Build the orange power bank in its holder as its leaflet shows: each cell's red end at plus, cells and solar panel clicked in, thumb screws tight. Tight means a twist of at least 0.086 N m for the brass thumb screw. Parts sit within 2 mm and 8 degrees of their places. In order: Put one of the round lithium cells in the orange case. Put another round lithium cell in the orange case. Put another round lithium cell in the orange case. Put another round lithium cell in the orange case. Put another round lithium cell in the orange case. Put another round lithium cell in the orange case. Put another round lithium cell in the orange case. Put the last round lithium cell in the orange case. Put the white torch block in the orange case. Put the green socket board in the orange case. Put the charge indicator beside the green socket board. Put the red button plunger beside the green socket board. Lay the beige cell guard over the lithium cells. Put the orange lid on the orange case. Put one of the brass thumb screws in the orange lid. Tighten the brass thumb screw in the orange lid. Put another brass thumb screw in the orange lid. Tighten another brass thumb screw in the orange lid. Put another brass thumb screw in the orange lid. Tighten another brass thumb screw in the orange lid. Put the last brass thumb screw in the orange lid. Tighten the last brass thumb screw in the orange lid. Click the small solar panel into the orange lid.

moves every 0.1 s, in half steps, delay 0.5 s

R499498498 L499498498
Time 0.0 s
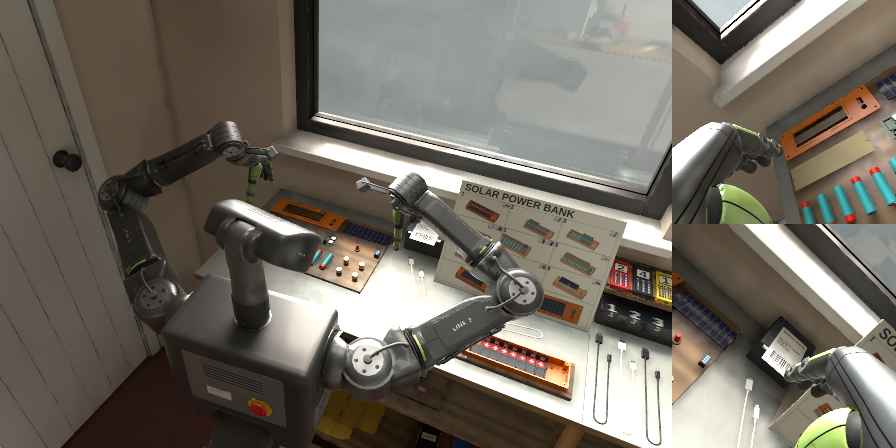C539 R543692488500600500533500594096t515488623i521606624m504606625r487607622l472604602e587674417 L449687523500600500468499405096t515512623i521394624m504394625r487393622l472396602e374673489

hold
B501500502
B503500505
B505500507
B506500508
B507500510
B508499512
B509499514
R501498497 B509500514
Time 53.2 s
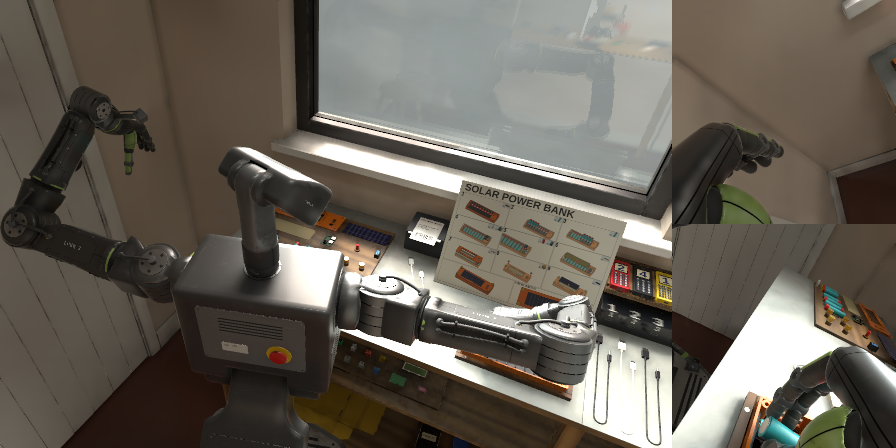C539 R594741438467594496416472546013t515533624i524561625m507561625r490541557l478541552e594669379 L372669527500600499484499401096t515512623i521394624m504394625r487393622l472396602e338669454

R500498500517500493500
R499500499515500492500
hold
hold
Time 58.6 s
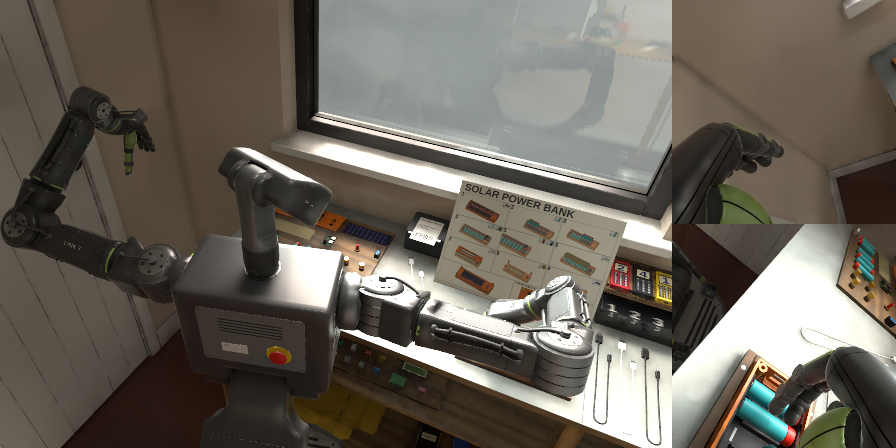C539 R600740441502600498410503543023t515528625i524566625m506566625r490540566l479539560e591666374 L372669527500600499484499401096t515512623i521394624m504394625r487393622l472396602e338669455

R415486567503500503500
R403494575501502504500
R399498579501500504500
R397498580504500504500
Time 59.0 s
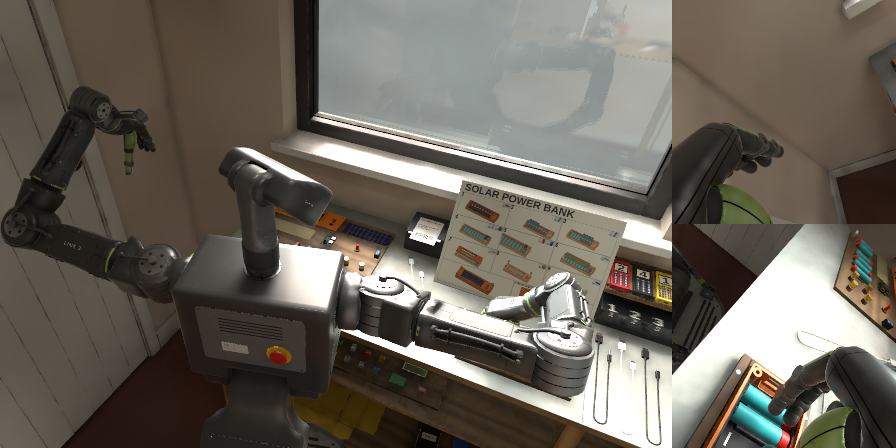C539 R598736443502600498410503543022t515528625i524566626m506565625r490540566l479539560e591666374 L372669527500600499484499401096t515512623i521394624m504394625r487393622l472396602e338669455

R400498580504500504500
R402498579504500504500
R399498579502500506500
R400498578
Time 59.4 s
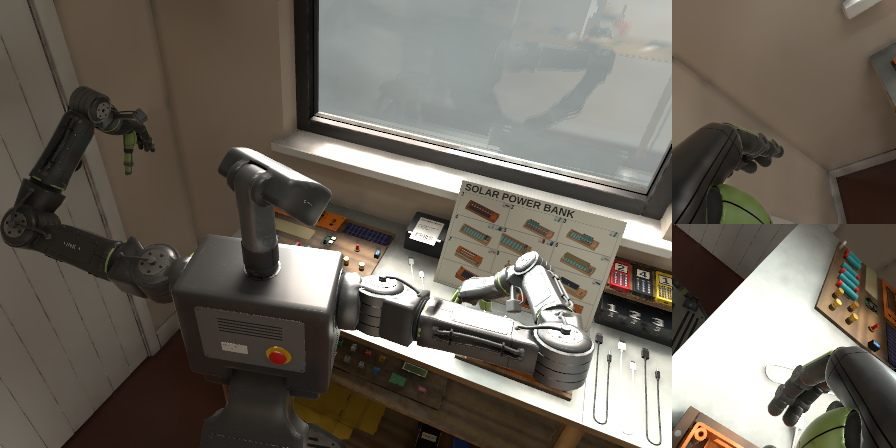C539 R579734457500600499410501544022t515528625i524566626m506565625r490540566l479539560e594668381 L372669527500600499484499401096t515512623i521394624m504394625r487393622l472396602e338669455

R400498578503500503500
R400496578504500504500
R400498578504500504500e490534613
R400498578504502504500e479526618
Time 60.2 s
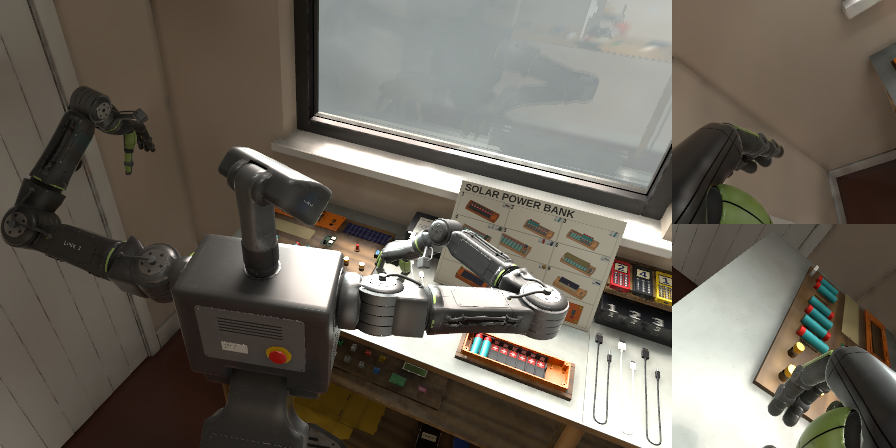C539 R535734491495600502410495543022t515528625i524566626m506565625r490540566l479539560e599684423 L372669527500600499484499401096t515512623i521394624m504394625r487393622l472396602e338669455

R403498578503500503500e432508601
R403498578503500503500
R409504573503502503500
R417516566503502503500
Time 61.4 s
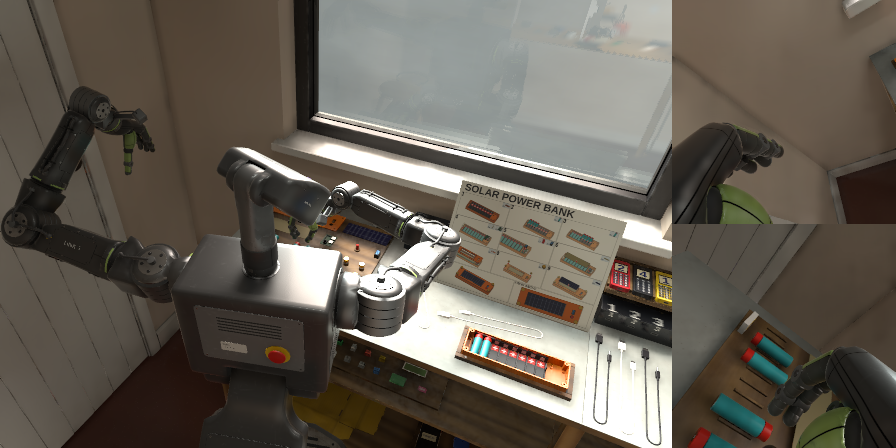C539 R477739535489599505411488543022t515528625i524566626m506565625r490540566l479539560e562696476 L371670528500600499484499401096t515512623i521394624m504394625r487393622l472396602e338669455

R481506488
R474514483
R477520483
R487522488e490506504
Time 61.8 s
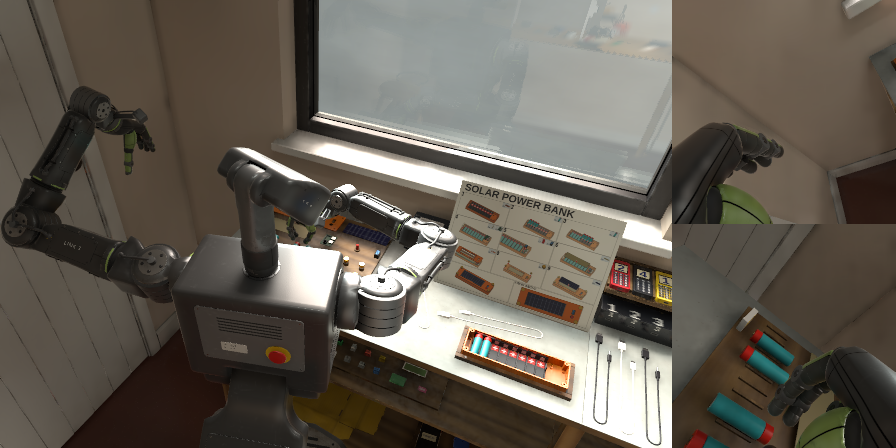C539 R477740536489599506411488543022t515528625i524566626m506565625r490540566l479539560e561696476 L371669527500600499484499401096t515512623i521394624m504394625r487393622l472396602e338669455

R495524494e496502501
R500518497e496506501
hold
hold
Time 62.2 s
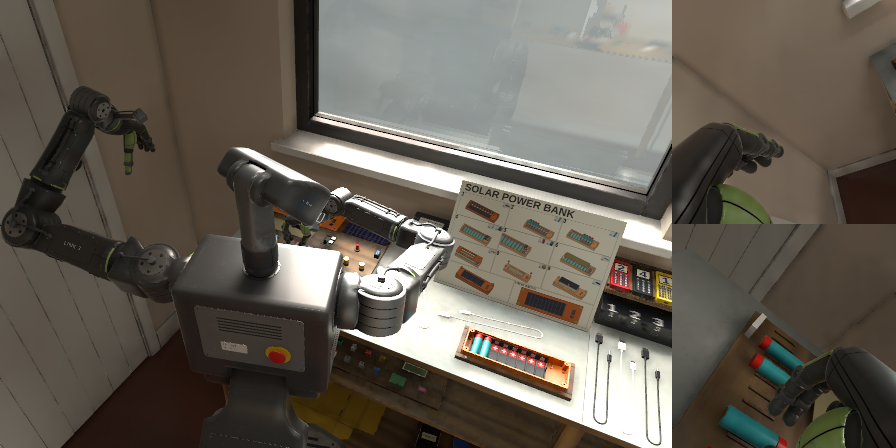C539 R472743533489599506411488543022t515528625i524566626m506565625r490540566l479539560e560697477 L371670527500600499484499401096t515512623i521394624m504394625r487393622l472396602e338669455

R501498499
hold
hold
hold
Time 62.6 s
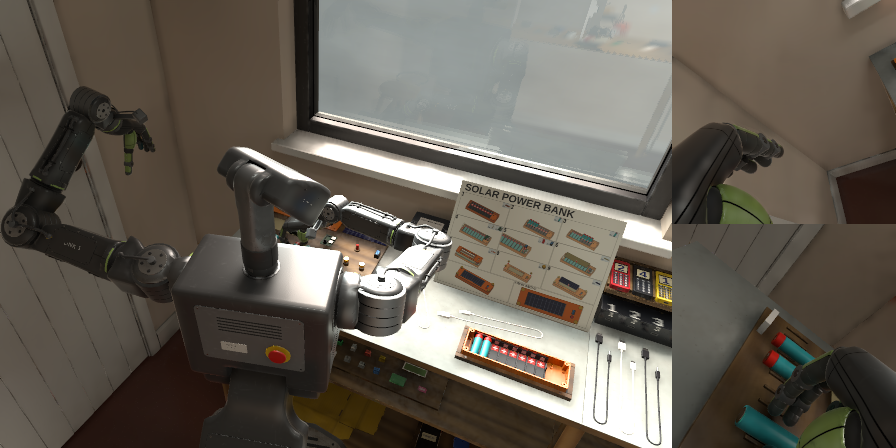C539 R471747533489599506411488543022t515528625i524566626m506565625r490540566l479539560e559698477 L371670528500600499484499401096t515512623i521394624m504394625r487393622l472396602e338669455

R503498495
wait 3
Rt500506500i500494500m500495500
hold
Rt500506500i500493500m500494500
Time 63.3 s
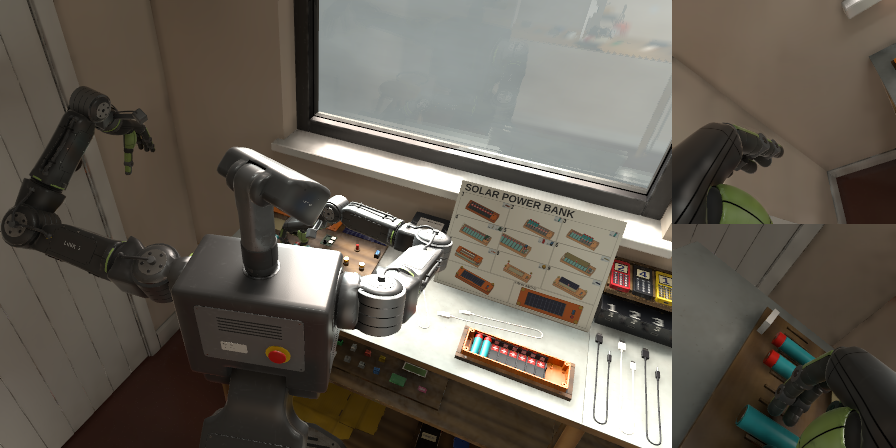C539 R471747532489599506411488543022t515528625i524566626m506565625r490540566l479539560e559698476 L371670528500600499484499401096t515512623i521394624m504394625r487393622l472396602e338669455

Rt500502499i500498499m500499499
R501498499t501507498i499496499m500497499l500500499
R501498499t501512496i499494498m500495498r500500497l500500497
Rt501515495i499493497m500494497
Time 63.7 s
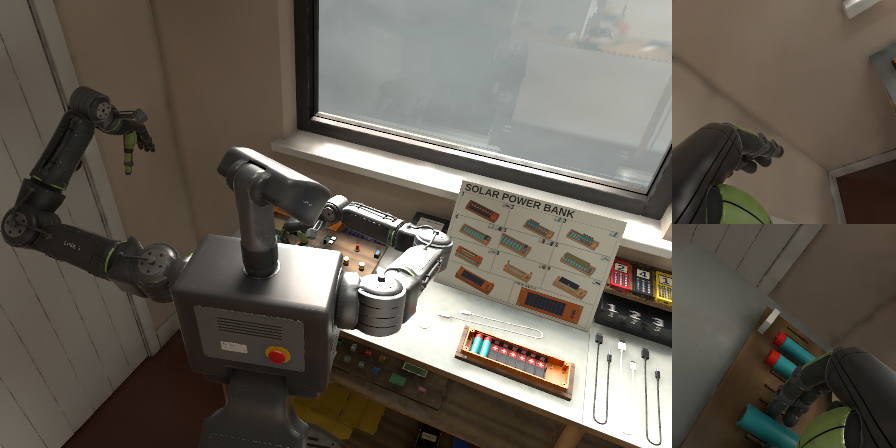C539 R471747532489599506411488543016t515531625i524562626m506562626r490540566l479539560e559698476 L371670528500600499484499401096t515512623i521394624m504394625r487393622l472396602e338669455

Rr500500497l501500497
Rt501514496i499492497m499493497r500500497l501501497
hold
Rr500500497l500500498
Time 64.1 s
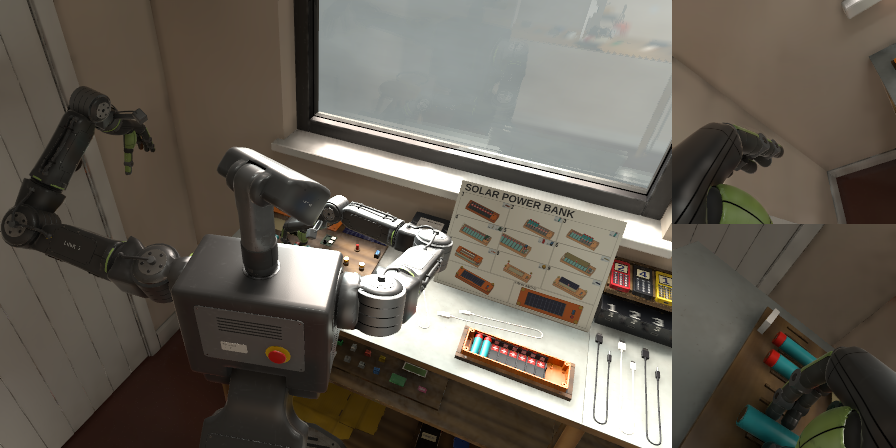C539 R471747532489599506411488543014t515532625i524561626m506561626r490540565l479539559e559698476 L371670528500600499484499401096t515512623i521394624m504394625r487393622l472396602e338669455

Rr500501497l500500498
hold
R503486497m500494498r500501498l500501498
R504468496
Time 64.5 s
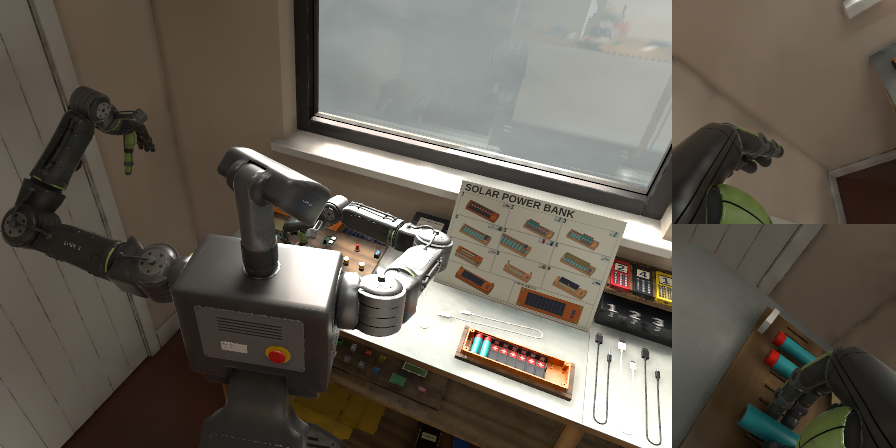C539 R471747532489599506411488543013t515532624i524560625m506561625r490540561l479540555e559698476 L371670528500600499484499401096t515512623i521394624m504394625r487393622l472396602e338669455

R513448488
R528434478r500501499l500501499
R555442459503500500500
R583468440504500502500
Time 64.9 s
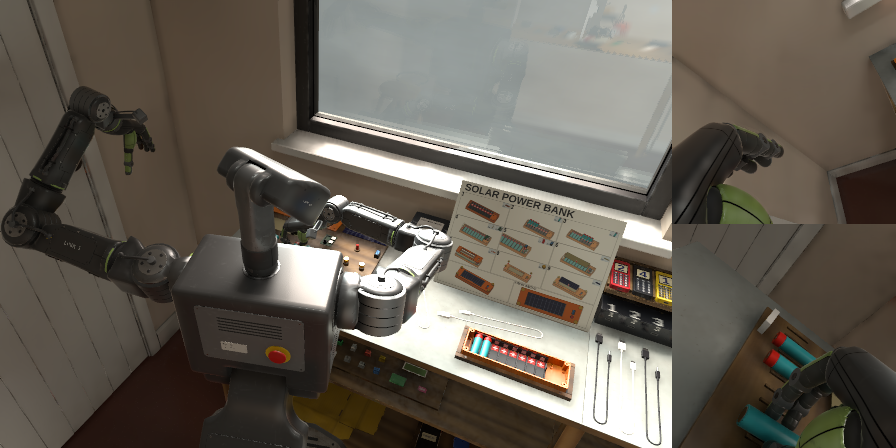C539 R472746532489599506411488543013t515532624i524560625m506561625r490541558l478540553e560698476 L371670528500600499484499401096t515512623i521394624m504394625r487393622l472396602e338669455

R601492427503500503500t502514496i498493498m500493497r500501499e591490416
R607500424503500503500
R605500423503498503500
R604500424501498501500
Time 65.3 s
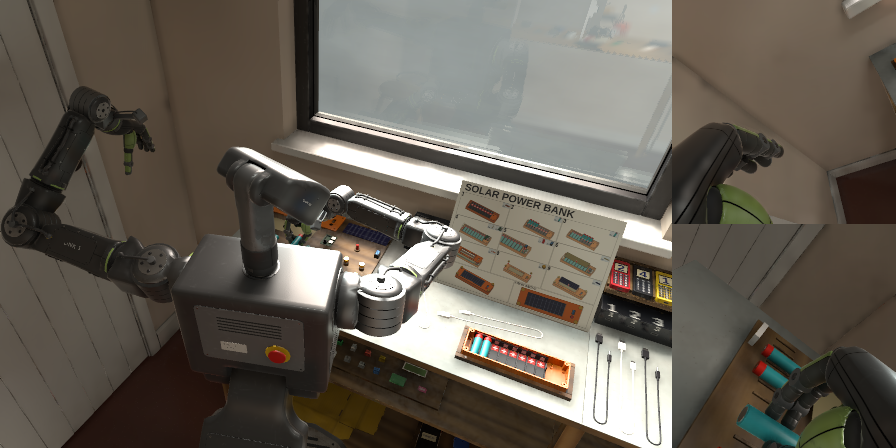C539 R478735528489599507411487543013t515532624i524560625m506561626r490542557l478541552e567693473 L371670528500600499484499401096t515512623i521394624m504394625r487393622l472396602e338669455

R604500424501500501500
R604500424503500503500
R607502421503500503500
R608502423503498503500
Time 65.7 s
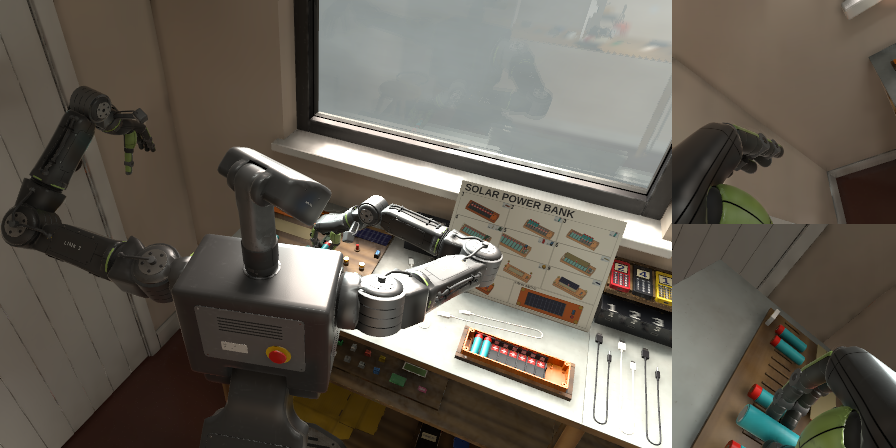C539 R500734512487599510411484543013t515532624i523561626m507561625r490542556l478542551e587691452 L372669527500600499484499401096t515512623i521394624m504394625r487393622l472396602e338669455

R605502425
R607502424501500501500
R605502425503500503500
R606500427503500503500
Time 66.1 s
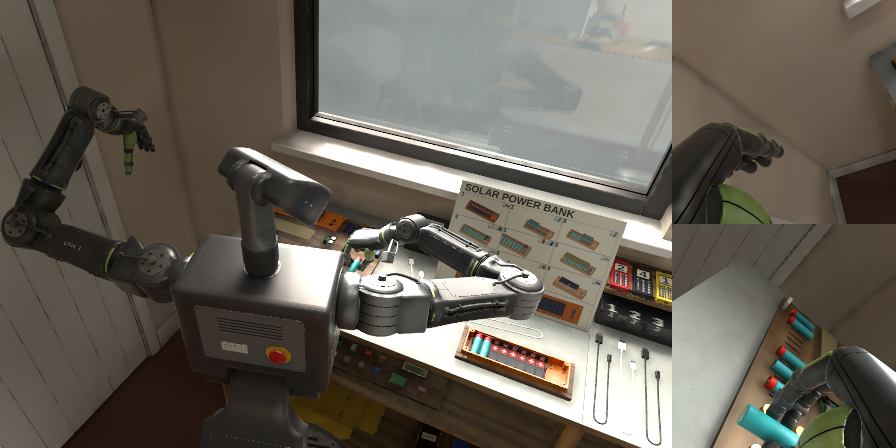C539 R522734496485598512411481542013t515532624i523561626m507561625r490542556l478542551e599686424 L371670527500600499484499401096t515512623i521394624m504394625r487393622l472396602e338669455

R605502425501500501500e477458416
R607502424501500501500e473470425
R606500427503500503500
R606502427
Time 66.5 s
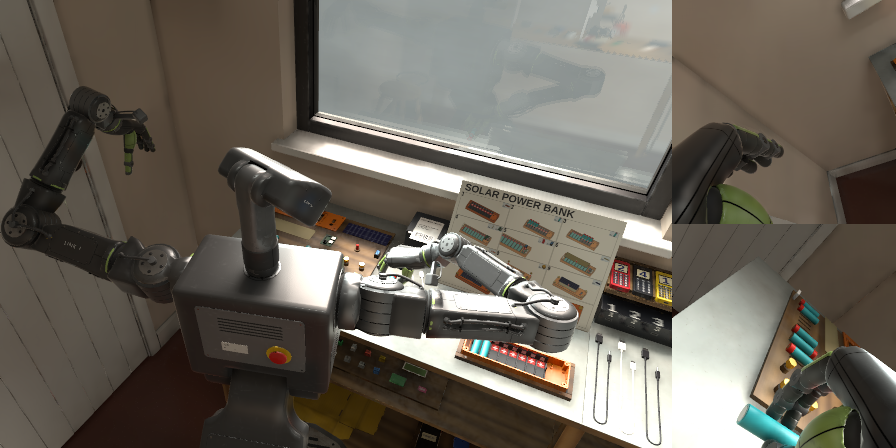C539 R545734480482597514412478541013t515532624i523561626m507561625r490542556l478542551e599675398 L372669527500600499484499401096t515512623i521394624m504394625r487393622l472396602e338669455

R608502426501498501500
R605502425503498503500
R602506428
R593516436501500501500
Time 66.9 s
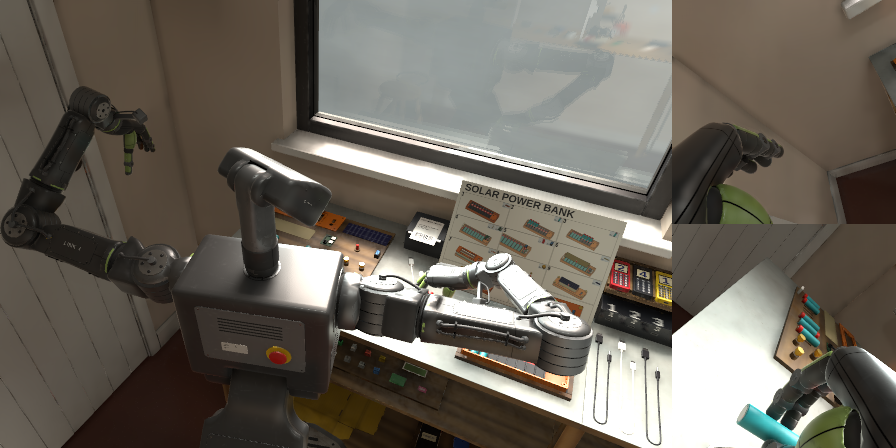C539 R567733464480597516412475541013t515532624i523561626m507561625r490542556l478542551e594667381 L372669527500600499484499401096t515512623i521394624m504394625r487393622l472396602e338669455

R572524449
R549530467500500500500
R527526482
R510512494
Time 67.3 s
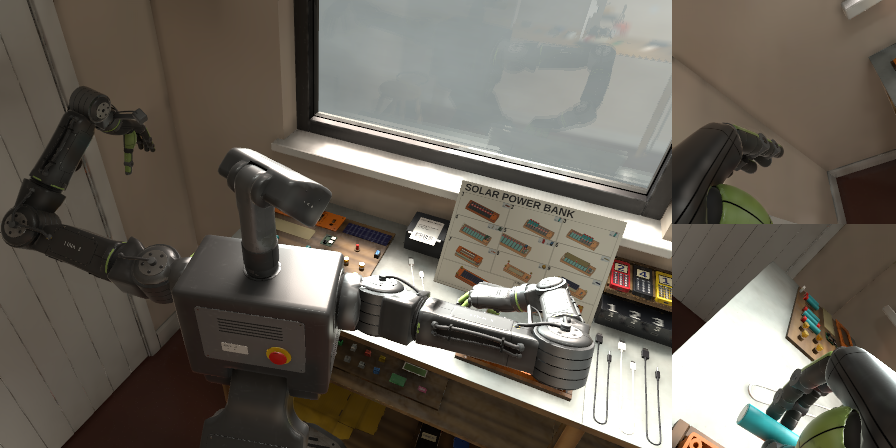C539 R590734448478596519413472540013t515532624i523561626m507561625r490542556l478542551e591665375 L372669527500600499484499401096t515512623i521394624m504394625r487393622l472396602e338669455

hold
hold
hold
hold
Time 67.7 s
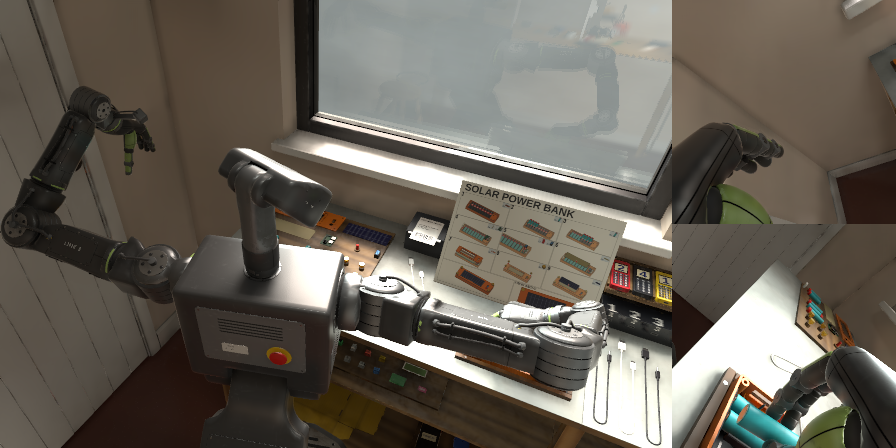C539 R601739440477595520413470540013t515532624i523561626m507561625r490542556l478542551e592667377 L372669527500600499484499401096t515512623i521394624m504394625r487393622l472396602e338669455

R500500503
R498500504
hold
hold
hold
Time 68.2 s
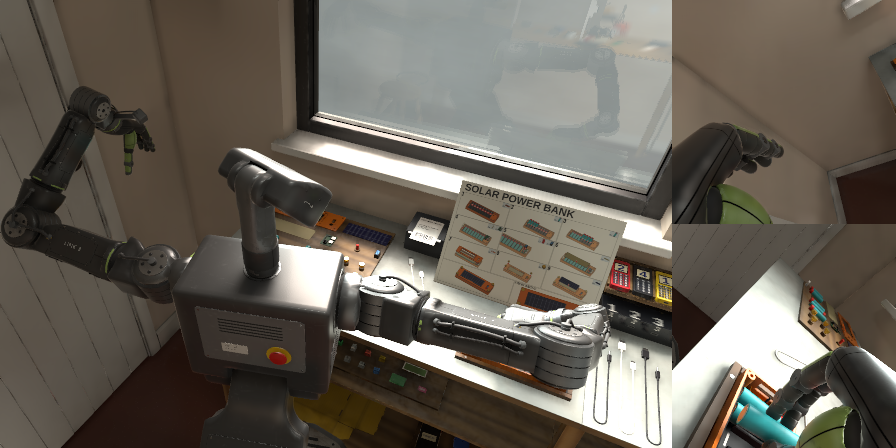C539 R602739440477595520413471540013t515532624i523561626m507561625r490542556l478542551e592667377 L372669527500600499484499401096t515512623i521394624m504394625r487393622l472396602e338669455

R500506503500498500500
R500514503
R500516503500498500500
R500514503
R499510501
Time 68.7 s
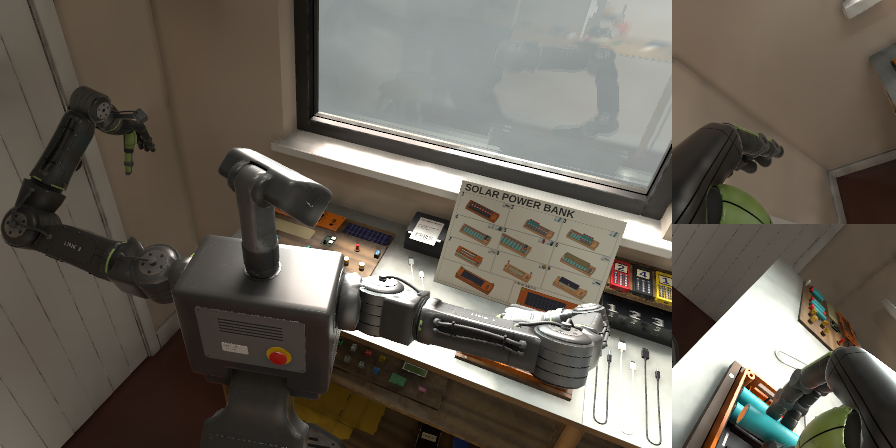C539 R601740440477595520413471540013t515532624i523561626m507561625r490542556l478542551e592667377 L372669527500600499484499401096t515512623i521394624m504394625r487393622l472396602e338669455

R499504499
R499504499
R500506500497500500500
R500506503490500504500
